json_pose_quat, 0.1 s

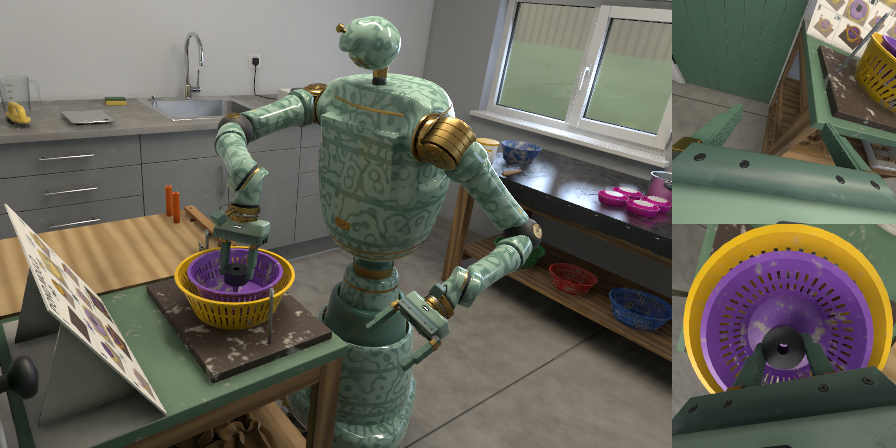R 540 77 112, 17 11 -98, 55 -83 1, 50. L 365 388 33, 86 -18 -48, -13 -98 13, 110. Base. Camera 1075 932 677, -64 -66 -40, -74 66 9
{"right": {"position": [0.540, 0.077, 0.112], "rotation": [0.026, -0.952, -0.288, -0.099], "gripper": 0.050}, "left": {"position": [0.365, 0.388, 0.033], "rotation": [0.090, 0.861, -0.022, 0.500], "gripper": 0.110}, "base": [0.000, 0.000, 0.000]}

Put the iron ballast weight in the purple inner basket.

{"right": {"position": [0.540, 0.076, 0.096], "rotation": [0.026, -0.952, -0.288, -0.100], "gripper": 0.040}, "left": {"position": [0.365, 0.388, 0.034]}}
